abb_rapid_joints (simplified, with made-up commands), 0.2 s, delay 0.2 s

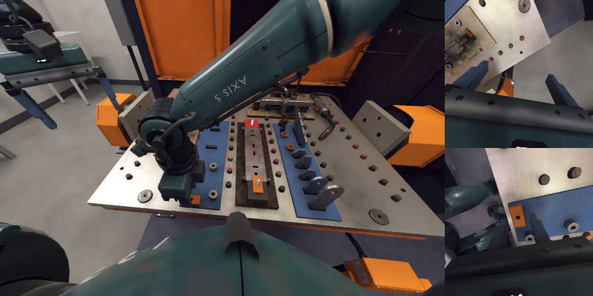R joints 130 -11 -114 105 -52 55 4, 281 104 44, 0 0 -100, 100 2 0, 40. L joints 142 67 -116 109 -64 105 85, 370 334 206, -1 -1 -100, -70 72 0, 110. Torso joints 251. Base. Head 5 45. Camera 110 7 381, 70 6 -71, 9 -100 0
T_ROB_R: MoveAbsJ [130.4,-11.4,-114.2,104.5,-52.0,54.7,3.5], v10, fine, tool0;
T_ROB_R: g_MoveTo 40.2;
T_ROB_L: MoveAbsJ [142.1,67.2,-116.5,108.9,-64.3,105.1,84.7], v10, fine, tool0;
T_ROB_L: g_MoveTo 110.0;
Set_torso [250.8];
Set_base [0.0,0.0,0.0];
Set_head [5.0,45.0];

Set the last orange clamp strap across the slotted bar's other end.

T_ROB_R: MoveAbsJ [129.2,-12.9,-116.5,105.6,-53.8,51.2,6.2], v60, fine, tool0;
T_ROB_R: g_MoveTo 0.2;
Set_base [-0.1,0.0,0.0];
Set_head [4.9,44.9];
